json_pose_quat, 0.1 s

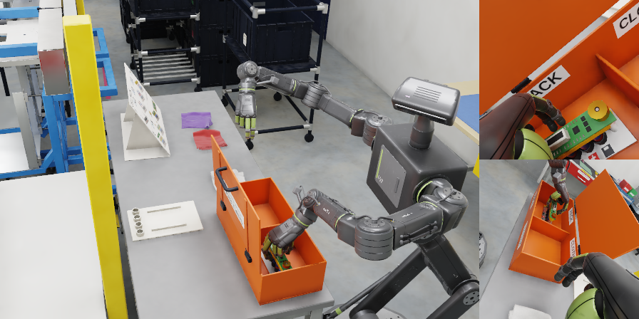R 453 -427 250, 0 -1 -100, 24 97 -1, 62, tips 15 9 125, 24 85 125, 6 85 125, -10 40 66, -21 39 60. L 474 56 81, -1 -1 -100, -100 -9 1, 47, tips 14 -16 124, 24 -78 126, 6 -78 125, -10 -40 66, -21 -39 59. Base. Camera 922 1227 1257, -21 -81 -55, -97 23 3
{"right": {"position": [0.453, -0.427, 0.250], "rotation": [0.001, -0.121, -0.993, 0.003], "gripper": 0.062, "thumb": [0.015, 0.009, 0.125], "index": [0.024, 0.085, 0.125], "middle": [0.006, 0.085, 0.125], "ring": [-0.010, 0.040, 0.066], "little": [-0.021, 0.039, 0.060]}, "left": {"position": [0.474, 0.056, 0.081], "rotation": [0.006, 0.737, -0.676, -0.002], "gripper": 0.047, "thumb": [0.014, -0.016, 0.124], "index": [0.024, -0.078, 0.126], "middle": [0.006, -0.078, 0.125], "ring": [-0.010, -0.040, 0.066], "little": [-0.021, -0.039, 0.059]}, "base": [0.000, 0.000, 0.000]}

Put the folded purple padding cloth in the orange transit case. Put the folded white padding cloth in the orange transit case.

{"right": {"thumb": [0.015, 0.008, 0.125], "index": [0.024, 0.086, 0.125], "little": [-0.022, 0.039, 0.059]}, "left": {"position": [0.475, 0.055, 0.090], "rotation": [0.005, 0.737, -0.676, -0.001], "thumb": [0.015, -0.016, 0.124], "middle": [0.007, -0.078, 0.125], "ring": [-0.010, -0.040, 0.065]}}
